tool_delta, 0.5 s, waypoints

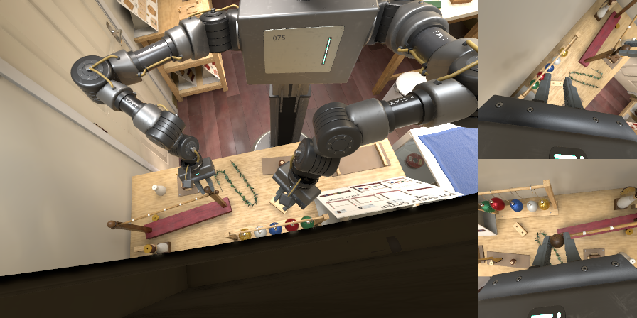R -220 763 203, 13 91 -40, -95 0 -31, 25. L 35 650 128, -32 91 -27, -64 0 77, 26. Base. Camera 1104, -13 92 38, 99 14 0

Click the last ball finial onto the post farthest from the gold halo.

R498501507500501500475 L500500500 B500500500
